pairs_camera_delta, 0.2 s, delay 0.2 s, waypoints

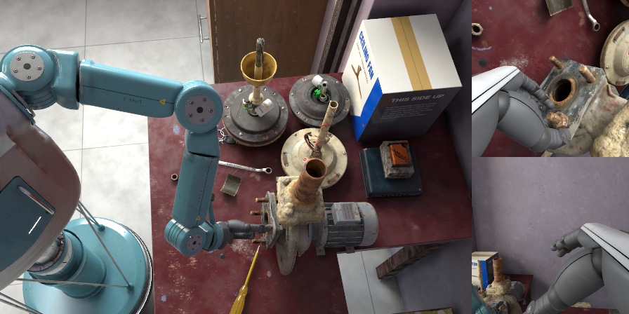R -273 296 634, 40 -38 83, 90 -1 -44, 96, tips 15 -12 123, 21 106 124, 4 106 125. L 68 175 1139, 99 0 16, 16 -22 -96, 22, tips 16 -22 124, 15 -75 125, 6 -44 73. Camera 1256, 0 -41 -91

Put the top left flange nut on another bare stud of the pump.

R: position x=+0 y=+0 z=+0 | L: position x=-1 y=-1 z=+0 rotation rx=-0.7 ry=+0.1 rz=-0.1 grip=-2 thumb thumb_x=-1 thumb_y=+0 thumb_z=+0 index index_x=+0 index_y=+4 index_z=+0 middle middle_x=+0 middle_y=+0 middle_z=+0
